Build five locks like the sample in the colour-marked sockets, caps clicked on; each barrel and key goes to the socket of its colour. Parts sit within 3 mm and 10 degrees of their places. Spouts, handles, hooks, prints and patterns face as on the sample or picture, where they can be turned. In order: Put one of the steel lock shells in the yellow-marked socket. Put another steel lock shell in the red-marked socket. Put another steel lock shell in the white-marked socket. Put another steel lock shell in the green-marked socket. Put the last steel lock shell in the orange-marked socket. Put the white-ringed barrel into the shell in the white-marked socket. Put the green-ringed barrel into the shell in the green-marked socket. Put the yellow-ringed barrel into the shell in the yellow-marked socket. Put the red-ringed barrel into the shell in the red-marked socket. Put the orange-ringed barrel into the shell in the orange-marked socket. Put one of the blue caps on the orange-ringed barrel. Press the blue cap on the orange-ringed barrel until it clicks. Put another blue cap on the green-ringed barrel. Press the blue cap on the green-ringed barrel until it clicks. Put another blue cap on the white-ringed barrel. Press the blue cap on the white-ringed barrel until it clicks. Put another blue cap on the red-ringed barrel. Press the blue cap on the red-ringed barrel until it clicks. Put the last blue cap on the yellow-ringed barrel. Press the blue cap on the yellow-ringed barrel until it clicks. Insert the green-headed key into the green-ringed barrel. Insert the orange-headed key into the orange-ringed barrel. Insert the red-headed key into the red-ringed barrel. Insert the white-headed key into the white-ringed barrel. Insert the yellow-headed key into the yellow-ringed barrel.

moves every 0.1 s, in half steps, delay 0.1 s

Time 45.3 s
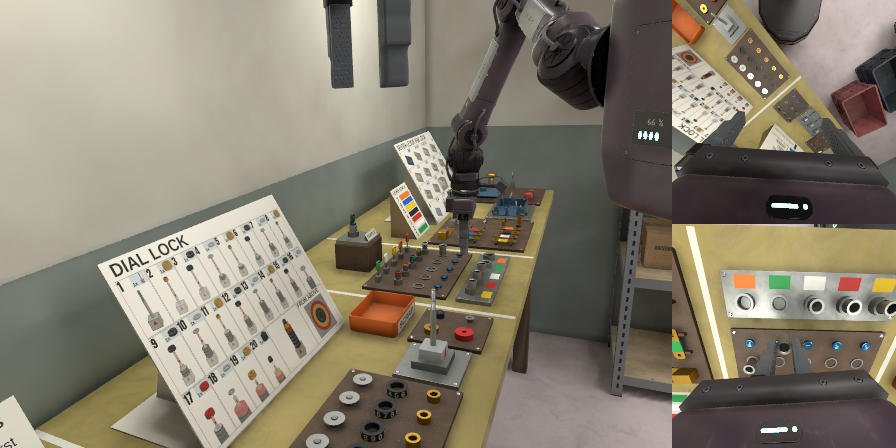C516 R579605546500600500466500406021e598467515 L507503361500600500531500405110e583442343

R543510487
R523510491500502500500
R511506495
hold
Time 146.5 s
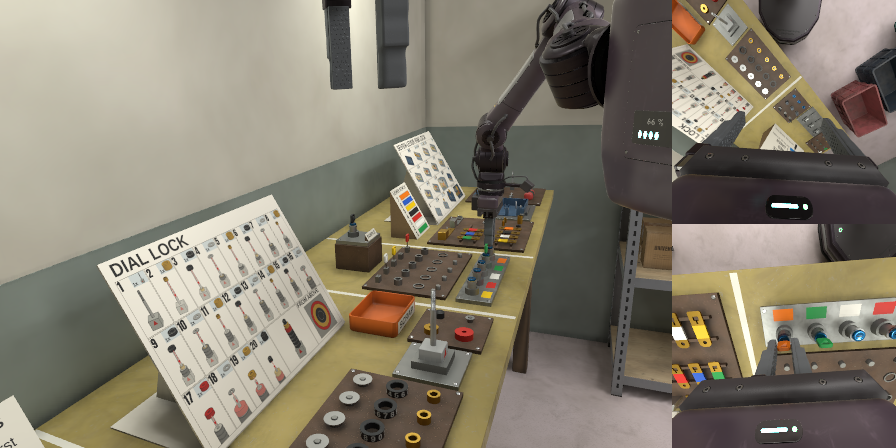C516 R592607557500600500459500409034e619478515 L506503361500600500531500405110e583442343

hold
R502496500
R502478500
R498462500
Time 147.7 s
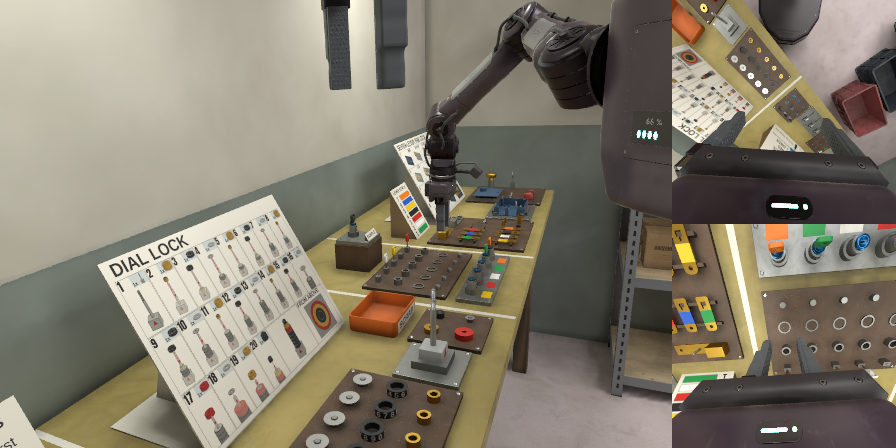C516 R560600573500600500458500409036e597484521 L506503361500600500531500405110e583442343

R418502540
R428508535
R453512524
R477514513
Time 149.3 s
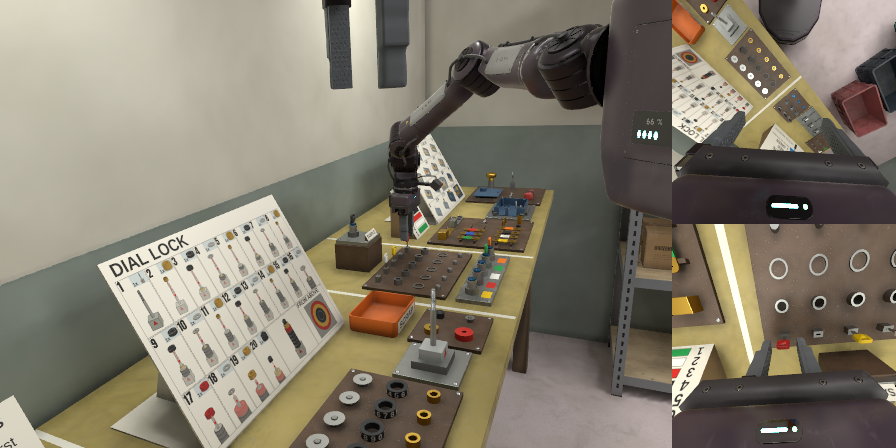C516 R542609581500600500457500410036e576499520 L506503361500600500531500405110e583442343

R504502498
hold
hold
R502498498500500502464
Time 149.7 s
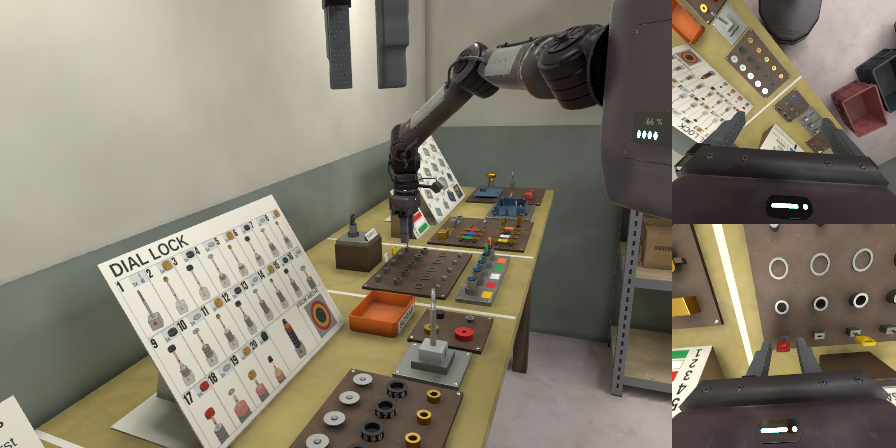C516 R543610581500600500457500410036e576499520 L506503361500600500531500405110e583442343

hold
hold
hold
hold
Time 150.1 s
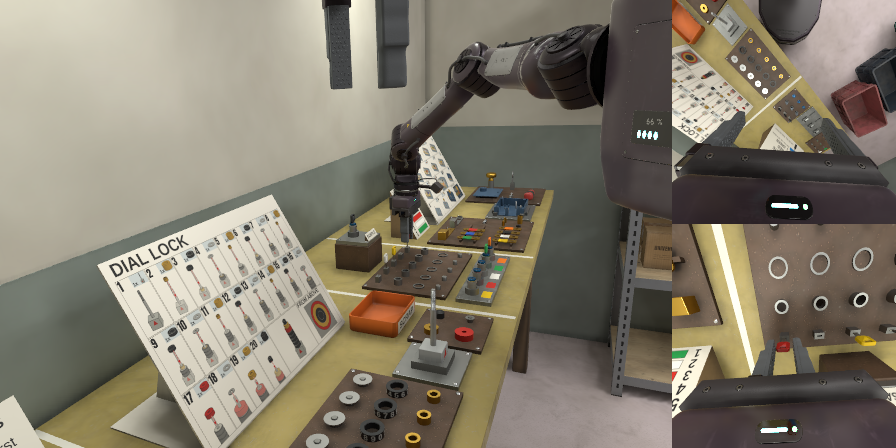C516 R543610581499600500457500410018e576499521 L506503361500600500531500405110e583442343

hold
R502492498
R502474498
R505454495
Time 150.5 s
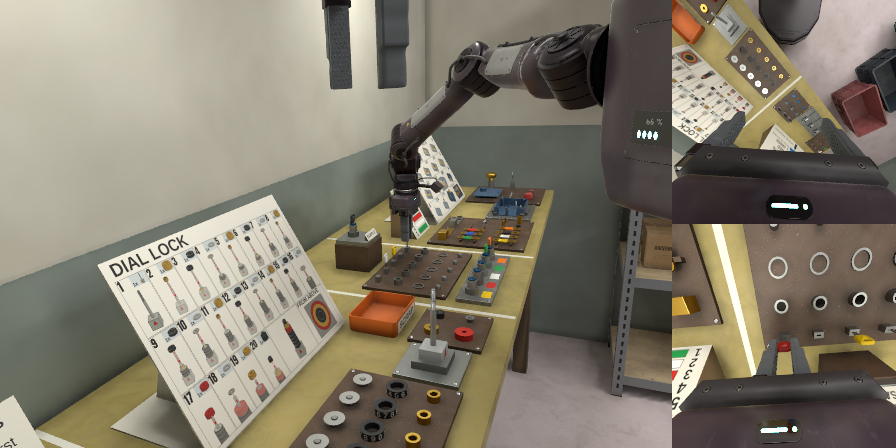C516 R542608581500600500457500410018e577498521 L506503361500600500531500405110e583442343

R512440480500502500500
R522436463
R533452440
R543476418e580460496
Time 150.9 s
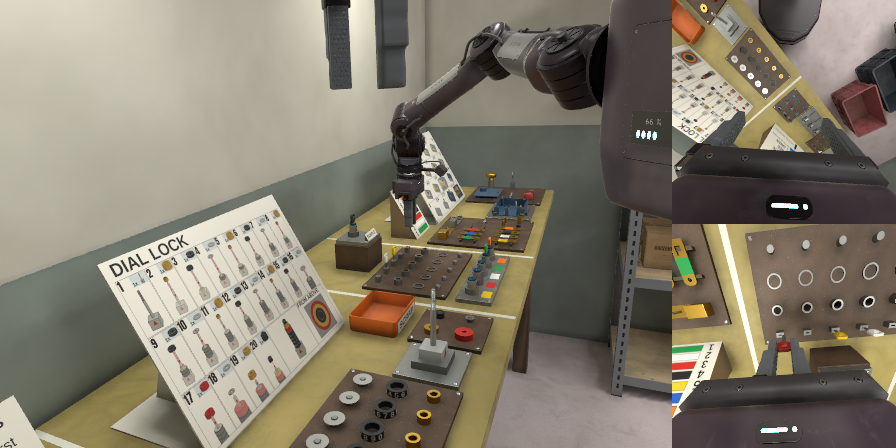C516 R547596573500600501457500410018e590487521 L506503361500600500531500405110e583442343

R546490410
R546498410
R546500410
R545500408
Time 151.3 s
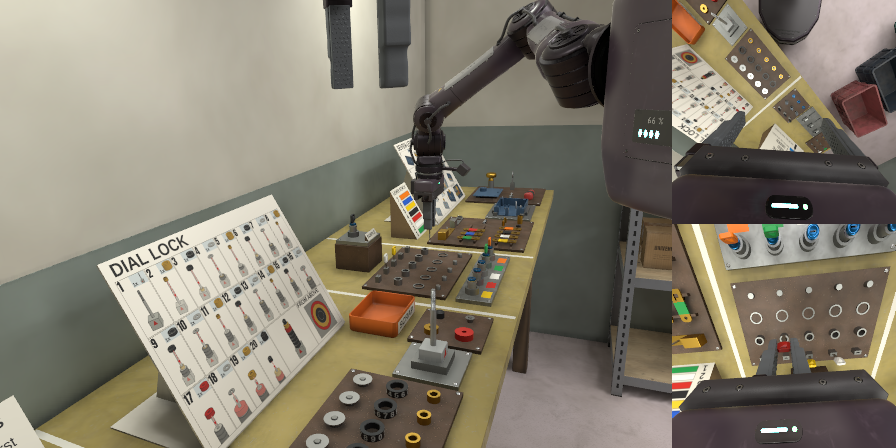C516 R557595554500600501457500410018e607480519 L506503361500600500531500405110e583442343

R545498408
R548498410
R548500410
R546500412
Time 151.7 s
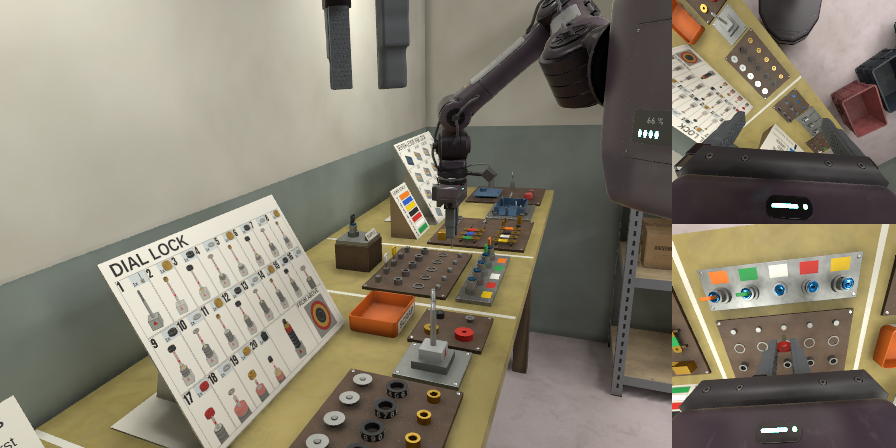C516 R567595534500600500456500410018e619475514 L506503361500600500531500405110e583442343

R539502423e534492482
R533508436e516486486
R523510457e495486495
R515510476e488490501
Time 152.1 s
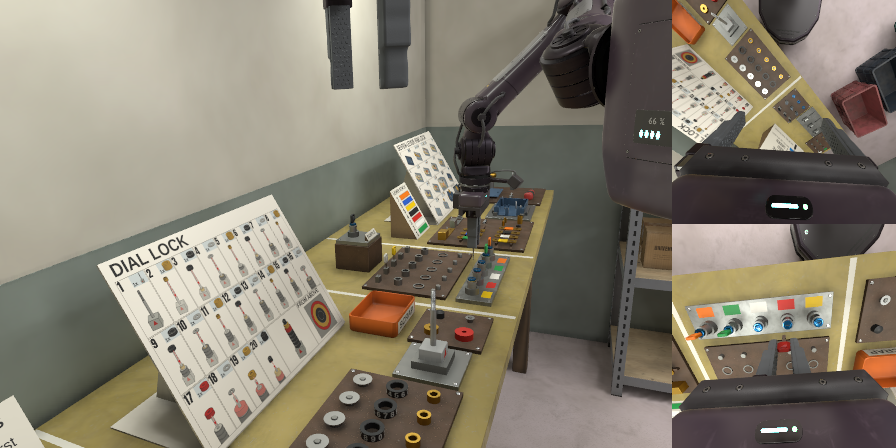C516 R574597520500600500457500410018e624471510 L506503361500600500531500405110e583442343

R507506489
hold
hold
hold
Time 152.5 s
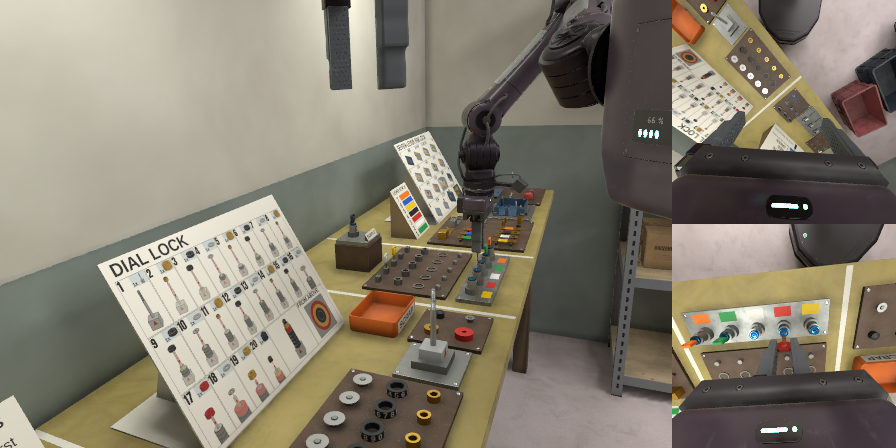C516 R575598519500600500457500410018e623471510 L506503361500600500531500405110e583442343

R502504500500502500500e489500505
R502510500500504500500e479498509
R502510500e479498507
R502510498e481498506
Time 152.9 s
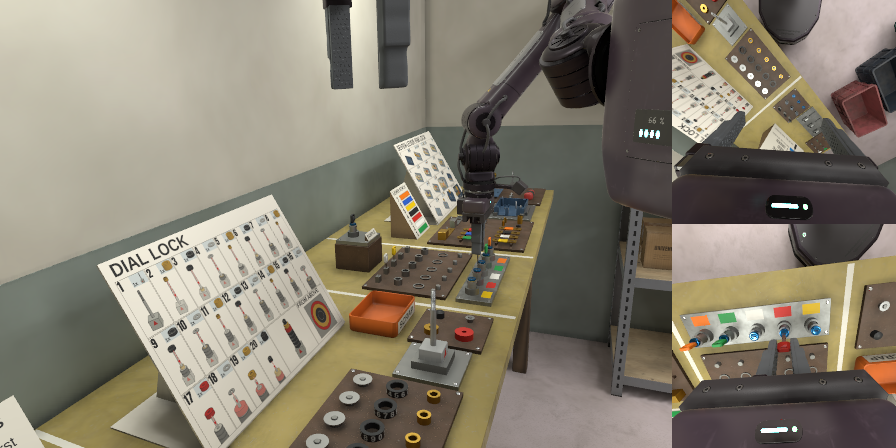C516 R575600519500600500455500411018e620470511 L506503361500600500531500405110e583442343

R502510498e485502508
R502508500
R504504500
hold
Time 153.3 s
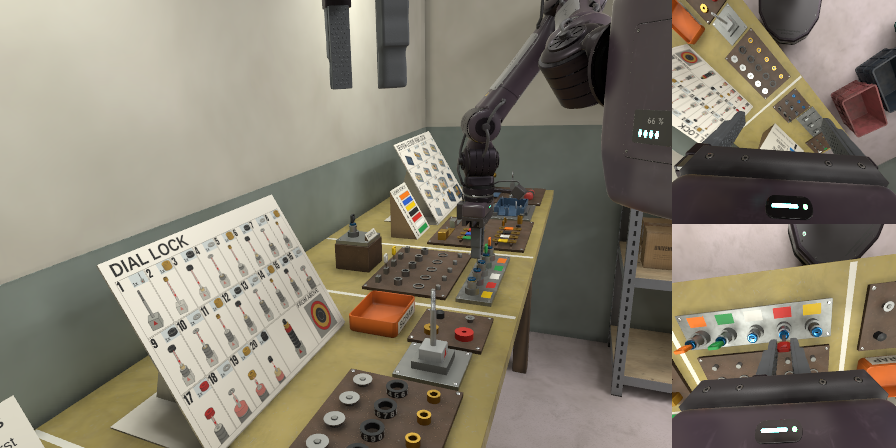C516 R575602519500600500455500411018e618470512 L506503361500600500531500405110e583442343

hold
hold
R502510498
R502520498
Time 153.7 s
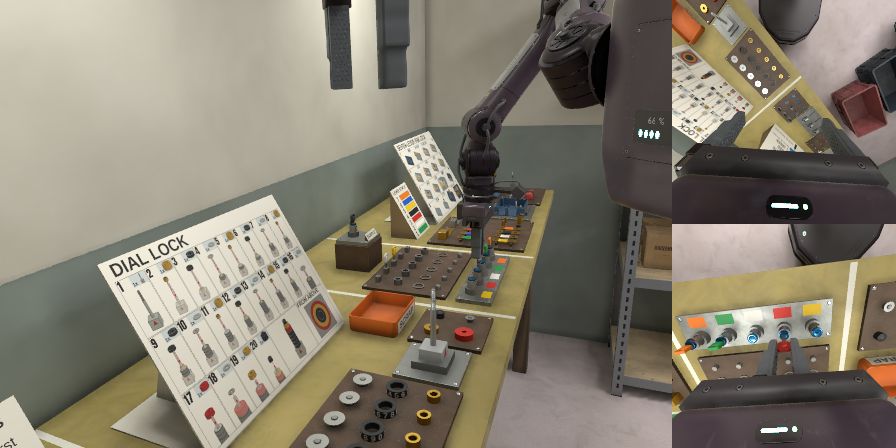C516 R575602519500600500455500411018e618471512 L506503361500600500531500405110e583442343

R502524500
R504526498
R504524498
R502520500
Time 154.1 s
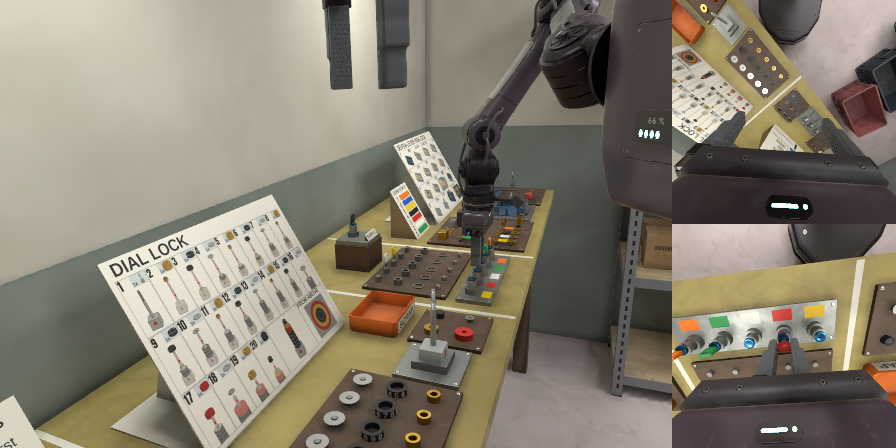C516 R575607519500600500455500411018e615474515 L506503361500600500531500405110e583442343

hold
R504508500
hold
hold
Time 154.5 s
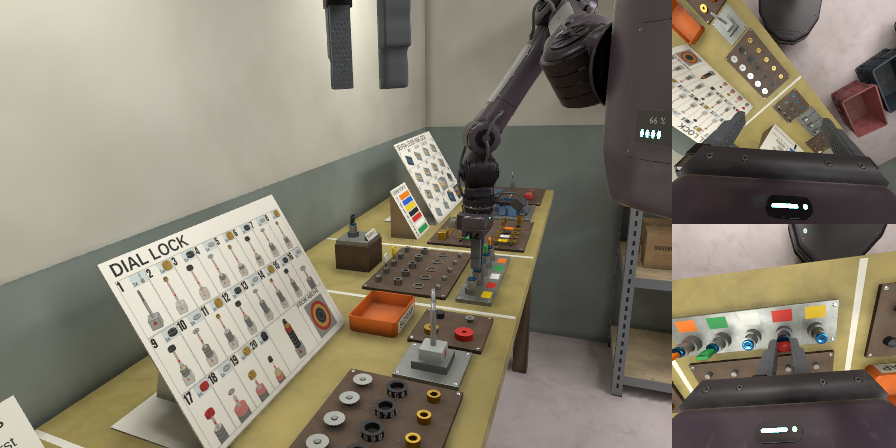C516 R575608519500600500455500411018e615474515 L506503361500600500531500405110e583442343

R504502500
R504498500500500500518
hold
hold
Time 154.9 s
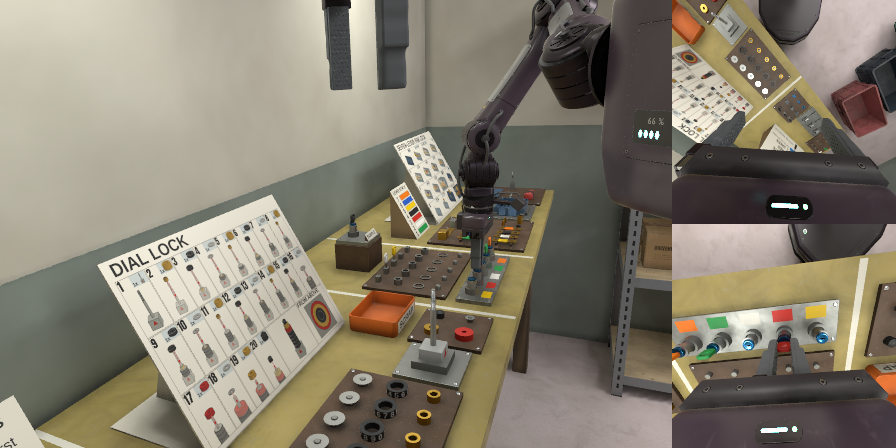C516 R575608519500600500455500411021e615474515 L506503361500600500531500405110e583442343

hold
hold
R502498498
R502494498
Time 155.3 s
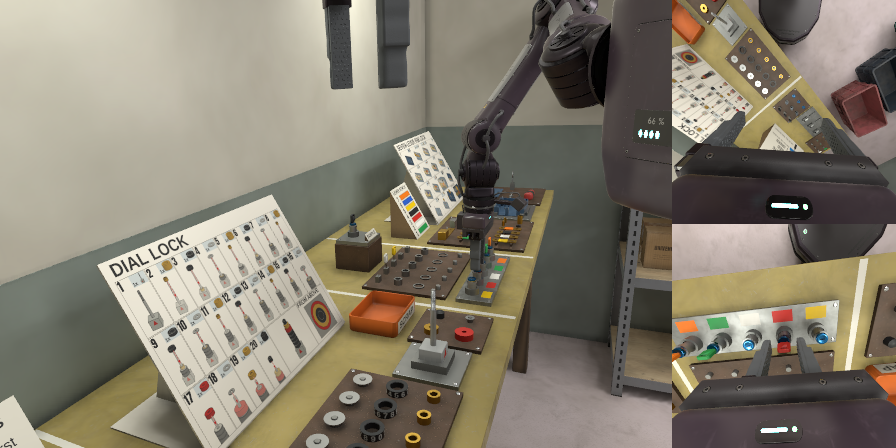C516 R575608519500600500455500411036e615474515 L506503361500600500531500405110e583442343

R502476498
R498460502
R475462513
R450474522
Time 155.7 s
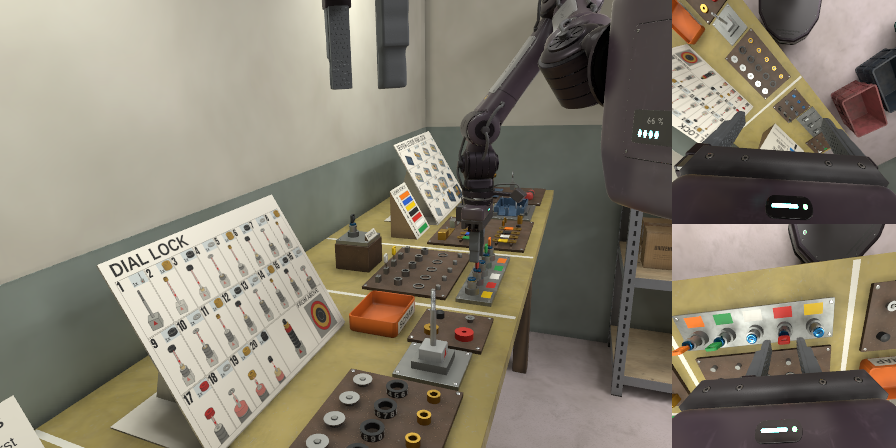C516 R572601520500600500455500411036e617471513 L506503361500600500531500405110e583442343

R426486535
R409494545500498500500
R405498548
R407498547
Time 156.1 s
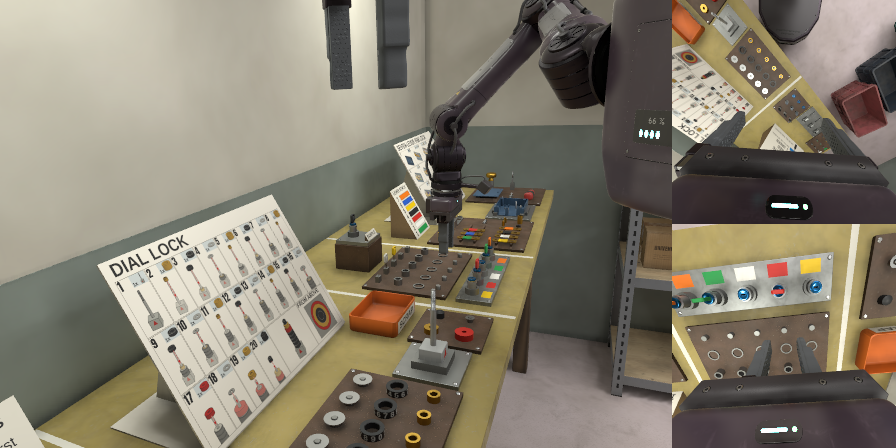C516 R553600529500600500456500410036e605476518 L506503361500600500531500405110e583442343

R407498545502498500500
R407500543
R414504541
R428508535
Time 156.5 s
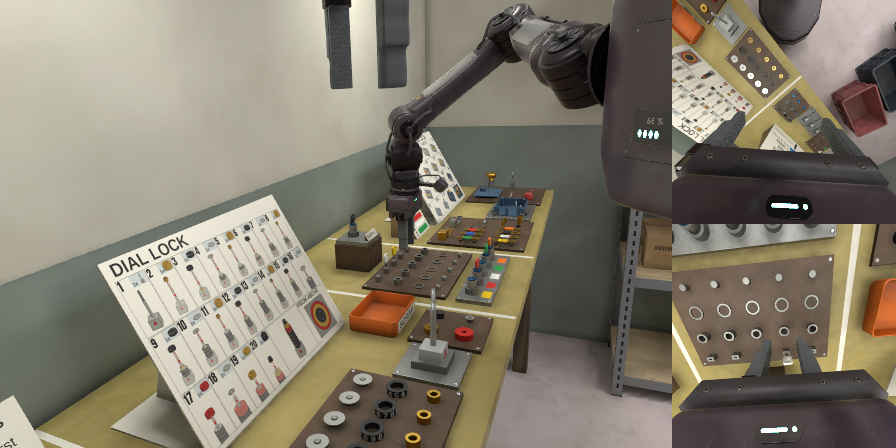C516 R532600539500600500457500410036e590485521 L506503361500600500531500405110e583442343

R453512524
R477512513
R493506505
hold
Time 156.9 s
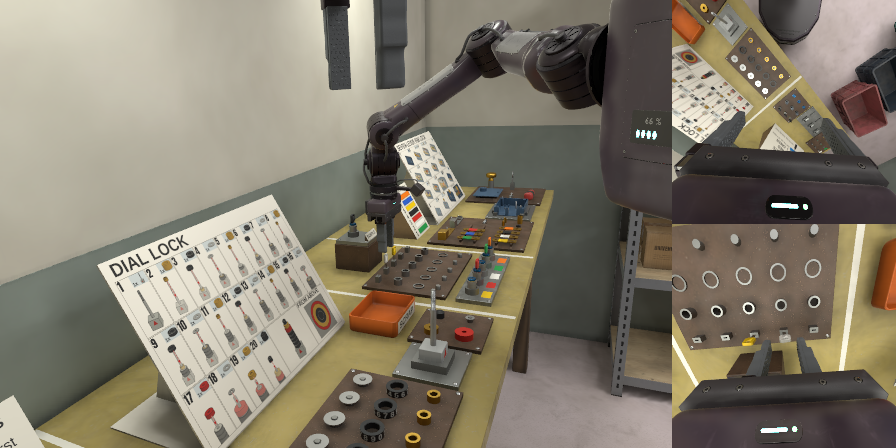C516 R524603543500600500457500410036e583490521 L506503361500600500531500405110e583442343

hold
hold
R502512500
R502524500
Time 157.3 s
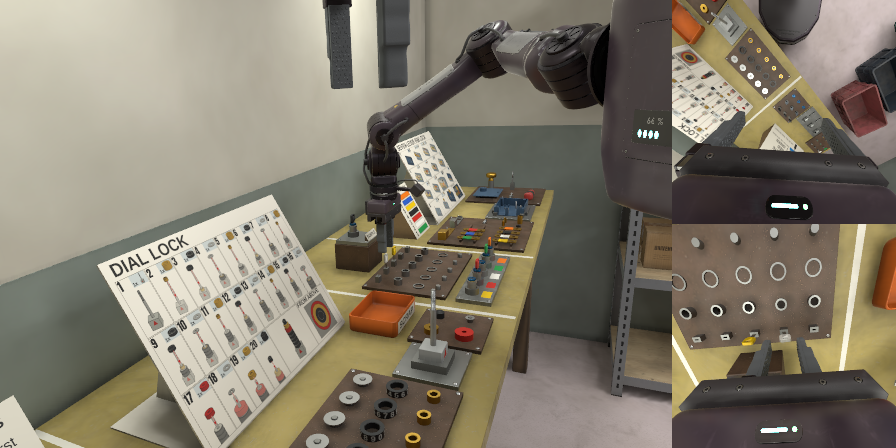C516 R524604543500600500457500410036e582490521 L506503361500600500531500405110e583442343

R504526500500498500500
R504522500
R504516498
R502508498
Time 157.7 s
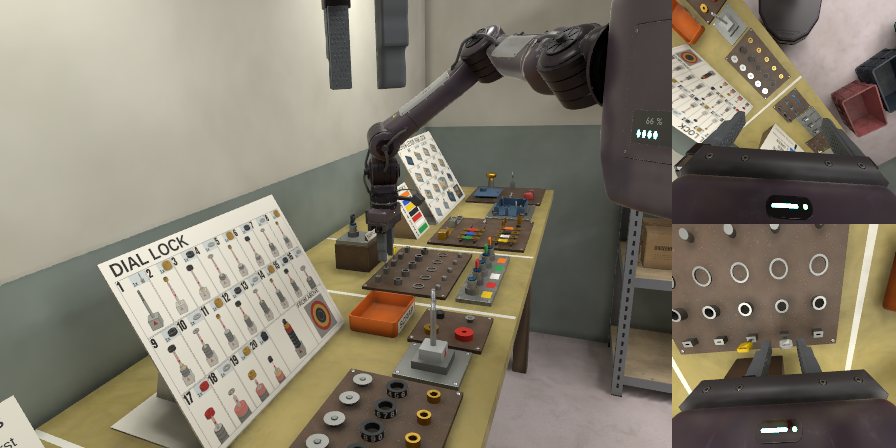C516 R525609543500600500457500410036e580492521 L506503361500600500531500405110e583442343

R502502500
hold
hold
R502498498500500502464
hold
